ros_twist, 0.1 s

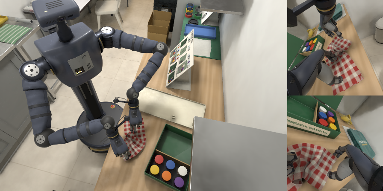R 575 -87 53, 0 0 -100, 99 -15 0, 60, tips 15 10 125, 23 84 125, 6 84 126, -10 40 66, -21 39 60. L 486 56 48, 0 1 -100, -81 58 0, 60, tips 15 -9 124, 24 -84 125, 6 -84 125, -10 -40 66, -21 -39 59. Base. Camera 874 -206 1002, -44 40 -81, 67 74 0

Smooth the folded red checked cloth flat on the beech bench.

right_twist: {linear: {x: -0.022, y: 0.020, z: -0.012}, angular: {x: 0.00, y: 0.00, z: -0.14}}
right_gripper: {position: 0.059}
right_thumb: {thumb_x: 0.000, thumb_y: 0.000, thumb_z: 0.000}
right_index: {index_x: 0.000, index_y: 0.000, index_z: 0.000}
right_middle: {middle_x: 0.000, middle_y: 0.000, middle_z: 0.000}
right_ring: {ring_x: 0.000, ring_y: 0.000, ring_z: 0.000}
right_little: {little_x: 0.000, little_y: 0.000, little_z: 0.000}
left_twist: {linear: {x: -0.010, y: 0.009, z: -0.020}, angular: {x: 0.00, y: 0.00, z: 0.00}}
left_gripper: {position: 0.060}
left_thumb: {thumb_x: 0.000, thumb_y: 0.000, thumb_z: 0.000}
left_index: {index_x: 0.000, index_y: 0.000, index_z: 0.000}
left_middle: {middle_x: 0.000, middle_y: 0.000, middle_z: 0.000}
left_ring: {ring_x: 0.000, ring_y: 0.000, ring_z: 0.000}
left_little: {little_x: 0.000, little_y: 0.000, little_z: 0.000}
cmd_vel: {linear: {x: 0.000, y: 0.000}, angular: {z: 0.00}}
